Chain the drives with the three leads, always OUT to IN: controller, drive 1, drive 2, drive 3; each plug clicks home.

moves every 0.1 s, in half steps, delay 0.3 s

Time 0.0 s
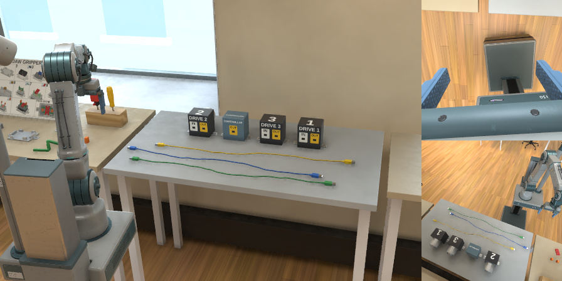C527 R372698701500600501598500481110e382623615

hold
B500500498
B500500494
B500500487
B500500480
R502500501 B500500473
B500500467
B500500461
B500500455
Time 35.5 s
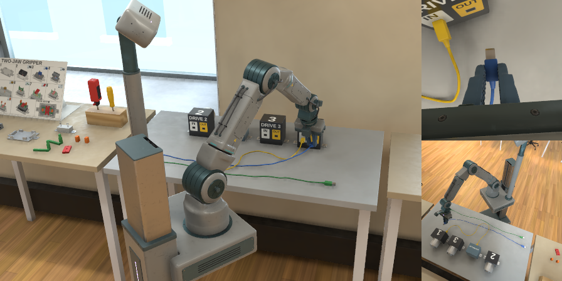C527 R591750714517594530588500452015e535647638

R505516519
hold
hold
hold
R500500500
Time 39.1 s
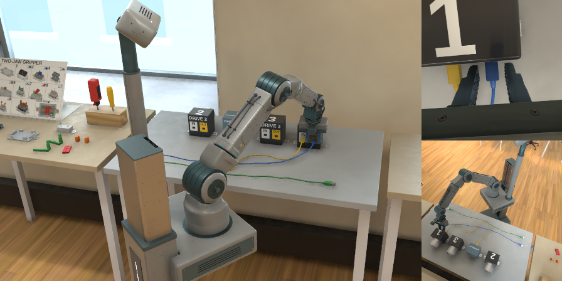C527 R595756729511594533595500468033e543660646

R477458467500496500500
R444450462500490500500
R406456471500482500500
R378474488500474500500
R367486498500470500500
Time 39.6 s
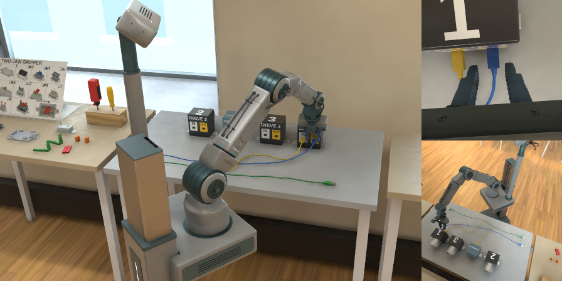C527 R592750725511594533595500470033e542657643

R365496508499468502500
R365498515497468501500
R364500516497468501500
R364500516500466500500
R364502516500466500500
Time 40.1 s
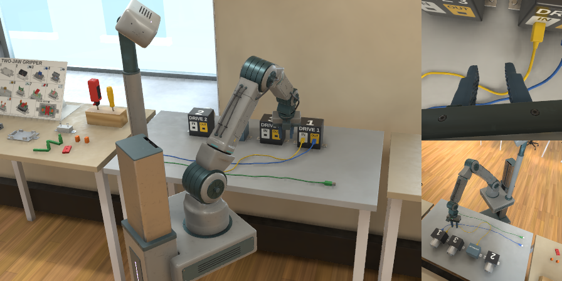C527 R558746725502594535600500495033e528642637

R366500517500468500500
R363502518499468502500
R364500516499468502500
R367500515500468500500
R364500516500468500500
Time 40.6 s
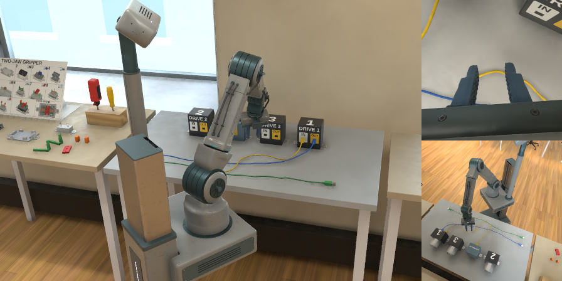C527 R527746729493594534598499521033e521639639

R366500517500468500500
R366500517499468502500
R366500517499468502500
R364502516500468500500
R364502516502468501500
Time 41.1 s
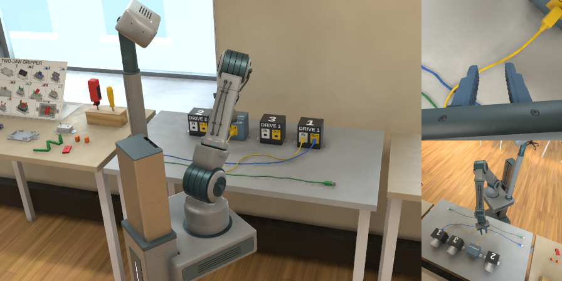C527 R494746734484594530588499547033e512639645

R365500515502468501500
R368500516500468500500
R367502515500468500500
R367506515500468500500
R367510515500468500500
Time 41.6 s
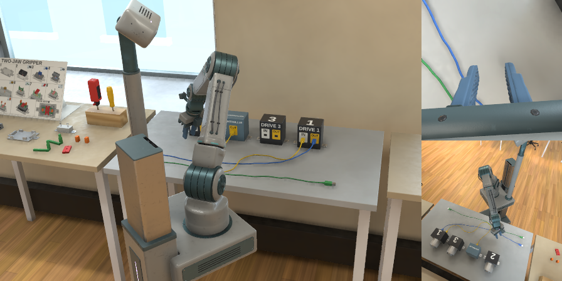C527 R460746739476594525572500570033e502643655

R371516515500468500500
R378524514499468502500
R401524510501474503500
R431518507502482501500
R464508503
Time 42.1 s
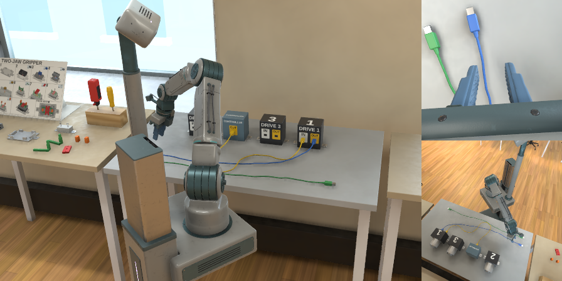C527 R423750744470594516547500588033e486656670

R487502501500496500500
hold
hold
hold
R497518503
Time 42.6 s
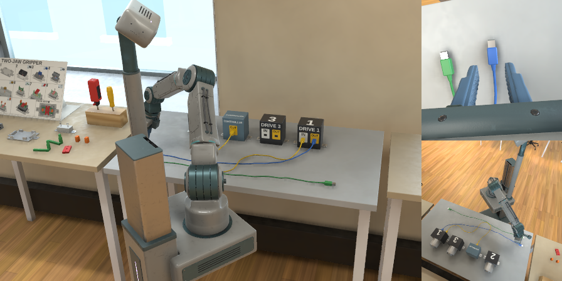C527 R414752745469594513539500592033e481661674

R491538507
R486552507
R484550507
R490542504
R492534503
R495518502
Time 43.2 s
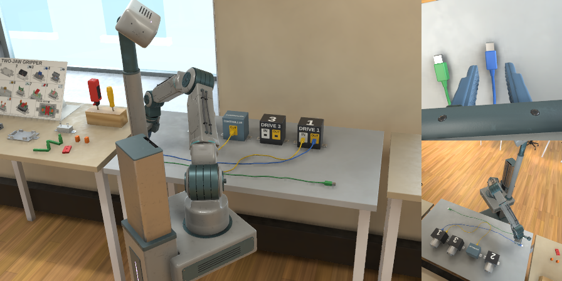C527 R412758746469594513539500592033e480665676

R498508499
hold
R503498499500500500467
hold
hold
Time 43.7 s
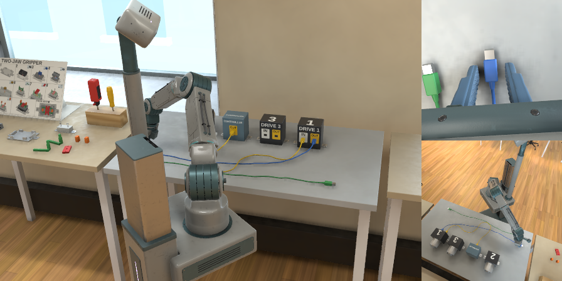C527 R410766747469594513539500592033e478669679

hold
hold
R500500500
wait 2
R504478500500502500500
R510454502500508500500
R519436506500524500500
R527438509500540500500
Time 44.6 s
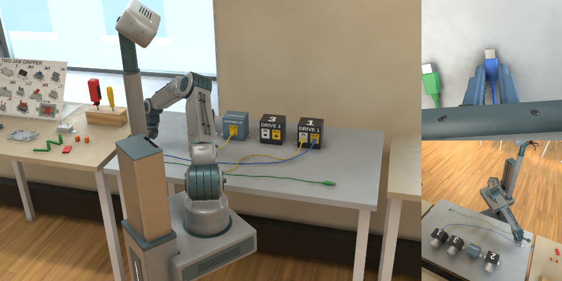C527 R411765747469594513539500592015e478669679

R537444510500550500500
R549452513501554498500
R562468516501554498500
R568482519501554498500
R572494518500554500500
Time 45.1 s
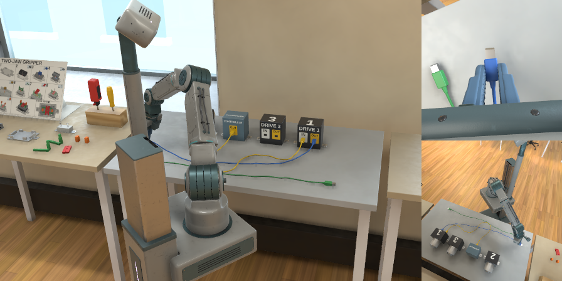C527 R416752748472594520560500580015e478659672

R573498516498556499500
R573502516498556499500
R573502516501556498500
R573504516501554498500
R573504516501554498500
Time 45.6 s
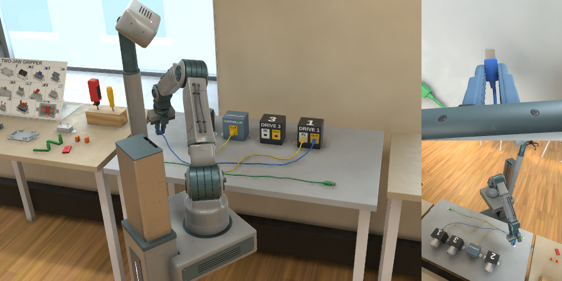C527 R433748752485594530590500544015e476651665

R572504520500554500500
R570510524500554500500
R562518529498548499500
R548526536498540499500
R532530539501524498500
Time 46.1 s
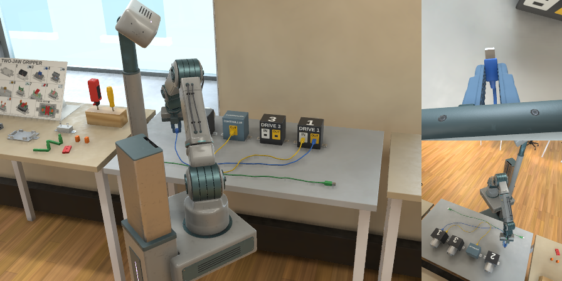C527 R451749756501594534600500497015e472650663

R519528533503510499500
R509518521
hold
R500500500500500500500
hold
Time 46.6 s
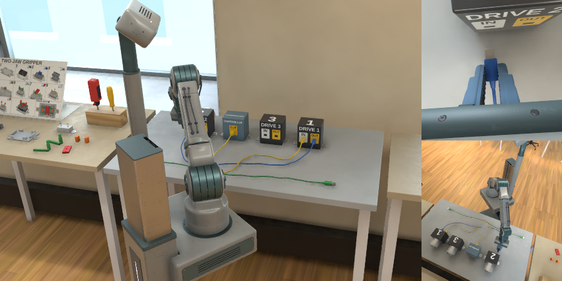C527 R462755765511594532595500469015e469658670

hold
R499500502
R501498507
R504498510
R506500511
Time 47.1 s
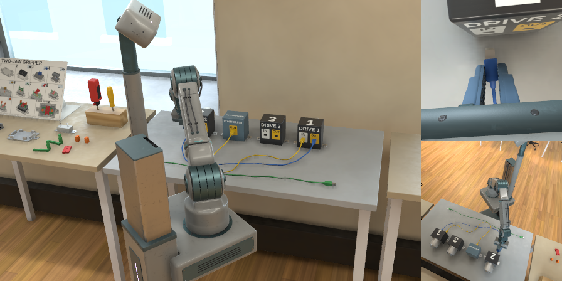C527 R462756766511594532595500469015e469659671

R504500510499500502500
R504500510
R504498512
R504498512
R504500510
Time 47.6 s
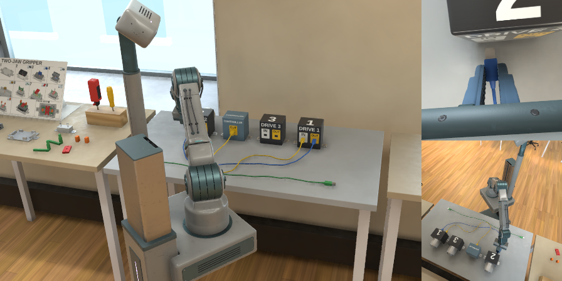C527 R463756768510594531595500469015e470660672

R504500510
R504500510
R504500512
R504500517
R504500517
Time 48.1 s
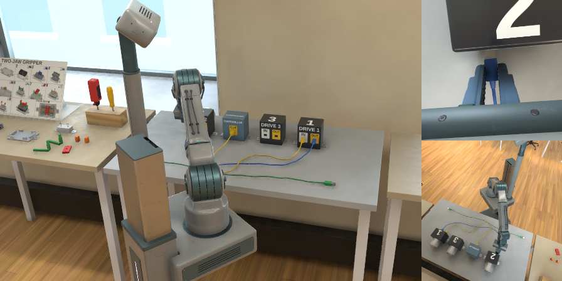C527 R464756771510595531595500468015e471663674

R504500517
R504500521
R506500522
hold
hold
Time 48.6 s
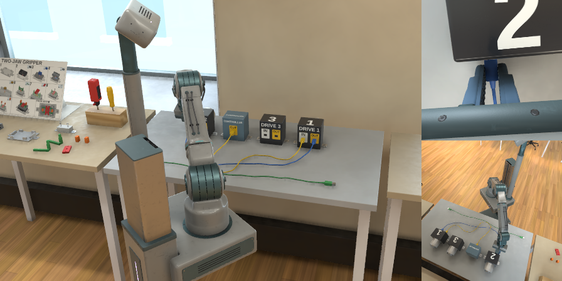C527 R465756772510595530595500468015e472665676

R502500505
R499500497
R498500495
hold
hold
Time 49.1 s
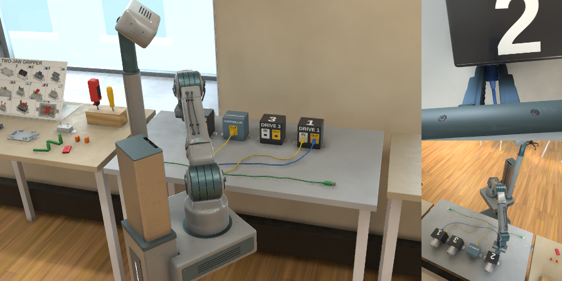C527 R465756773510595531595500469015e472665676

R499500497498500499518
hold
hold
R499496497
R493480484
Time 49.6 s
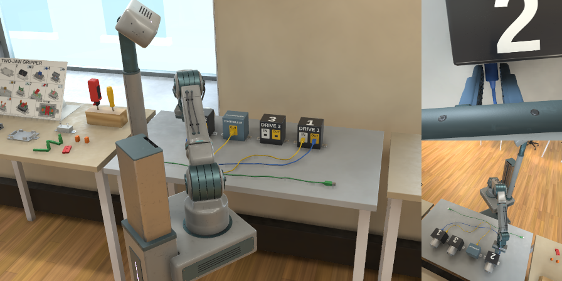C527 R465756773510594531595500469032e472664675

R487464469500498500500
R475456455500486500500
R464460449500472500500
R452472448500458500500
R443482449500450500500
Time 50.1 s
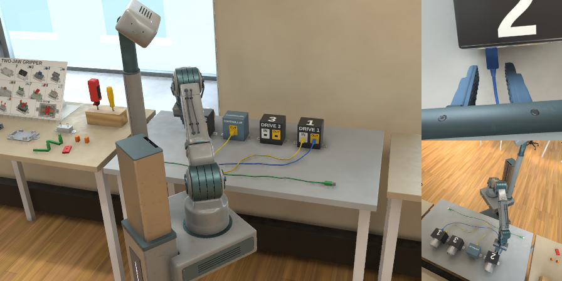C527 R463751769510594532595500470033e471661673

R436492450500446500500
R436496450500446500500
R436498450500444500500
R436498450499444502500
R436502450499444502500
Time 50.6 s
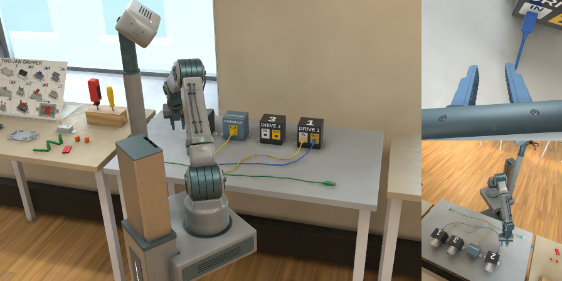C527 R449746757497594533600500509033e474650664

R434502450499444502500
R435504448500444500500
R437506449500444500500
R437510449499446502500
R437514449499446502500
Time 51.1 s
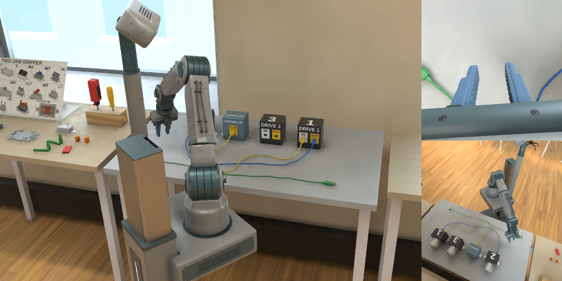C527 R433746744482594528584500555033e478646661

R438518449499444502500
R440518450499446502500
R449518456499456502500
R457514463500470500500
R472508478500484500500
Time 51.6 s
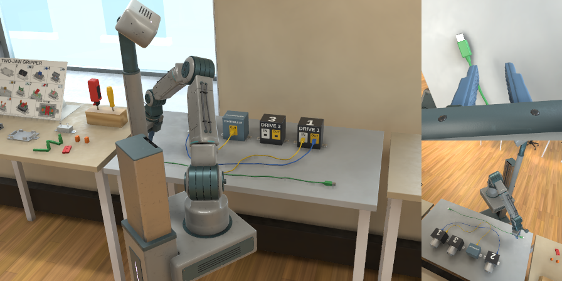C527 R417750732471594517548500587033e482649663

hold
hold
hold
hold
R495520502
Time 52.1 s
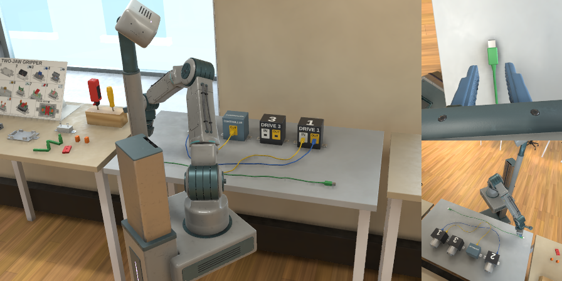C527 R409752726468594511531500595033e481652666

R490540504
R484554507
R484550507
R490542504
R492534503
R496520500
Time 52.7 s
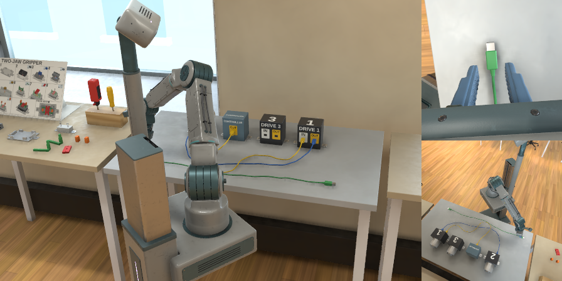C527 R407759727468594511531500595033e479655669

hold
hold
R500498500500500500467
hold
hold
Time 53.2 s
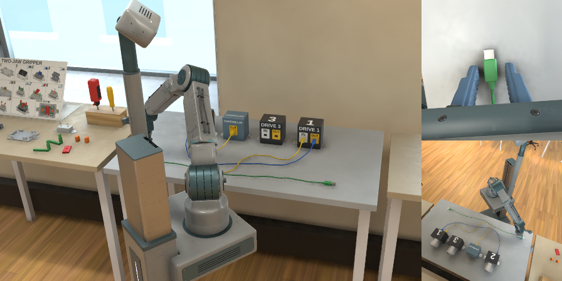C527 R405766728468594511532500595033e476659672

hold
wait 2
R506474502500504500500
R513448505500510500500
R526424510500526500500
R540424518500542500500
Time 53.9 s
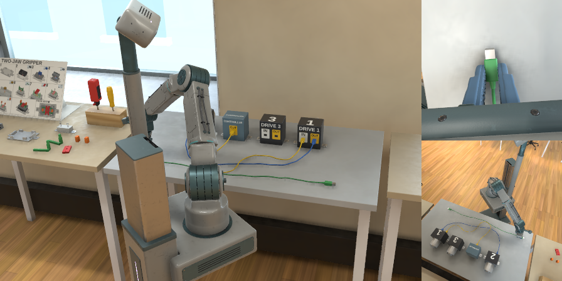C527 R406764728468594511532500595015e477659672

R560438528501552498500
R576460535501556498500
R588482540498556499500
R591494541498558499500
R594500540499558497500
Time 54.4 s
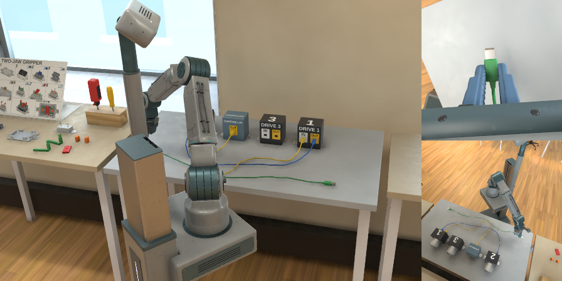C527 R415749732473594520559500581015e478648663

R593502537501558498500
R593502537501556498500
R595502538500556500500
R594502540498556499500
R592502539498558499500
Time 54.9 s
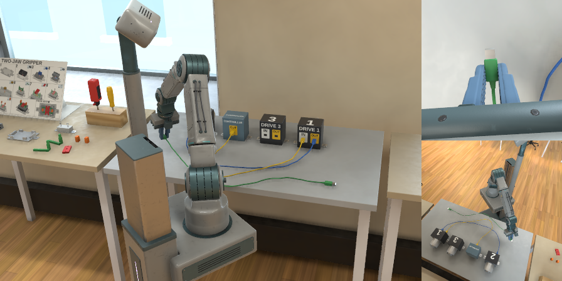C527 R438748742486594530591500542015e478644658

R590504538499558497500
R589508542501556498500
R576518546500550500500
R560528548500544500500
R538532545500528500500
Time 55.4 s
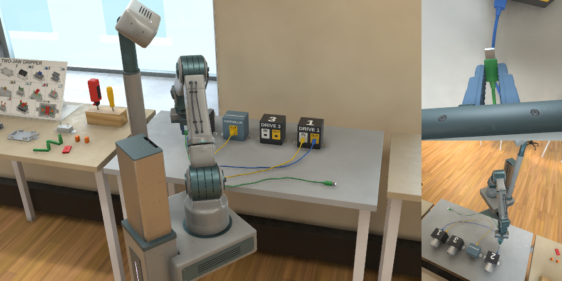C527 R464749752503595532599500489015e476646661

R519530538501512498500
R510518523
hold
hold
hold
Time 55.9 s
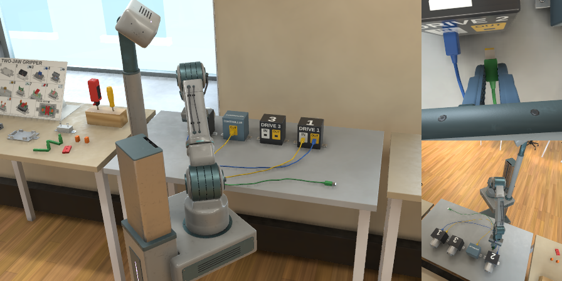C527 R473756762510595530595500468015e475654668

hold
R501500503
R504500506
R505500509
R504500510
R504500510
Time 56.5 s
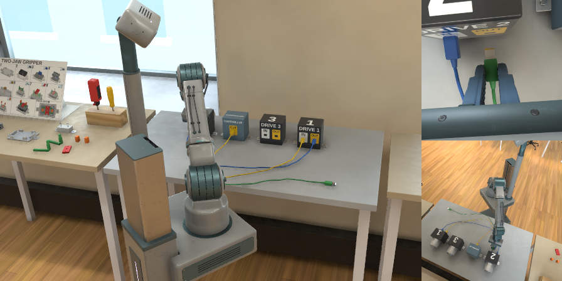C527 R474756762510595530595500468015e475655669

R506500511
R506500511
R504500510
R504500512
R504498512
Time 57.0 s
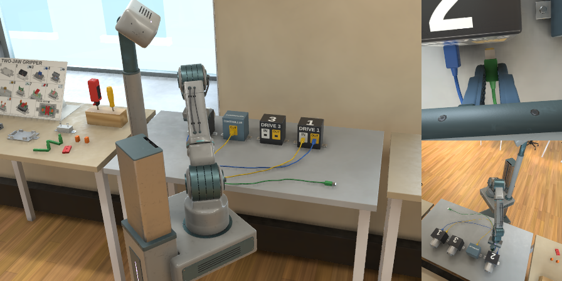C527 R475756765510595530595500468015e476657671

R504498512
R503500514
R504500517
R505500515
R505500519502498501500
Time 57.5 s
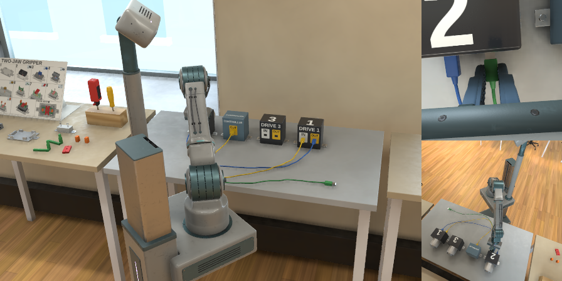C527 R476756767510595530595500468015e477659672

R506500522
R504500521
R505500515
hold
hold
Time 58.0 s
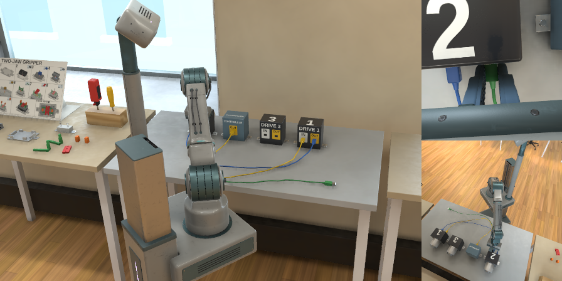C527 R477756769510595528595500469015e478662674

R502500505
R499500497
R500500496
R500500496
hold
R500500496
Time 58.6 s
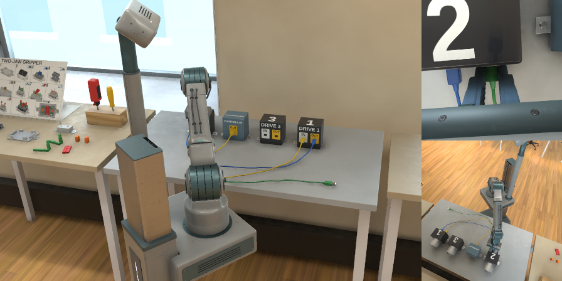C527 R477756769510595530595500469015e477661674

hold
R499500497498502499518
hold
R500498500
hold
R499488491
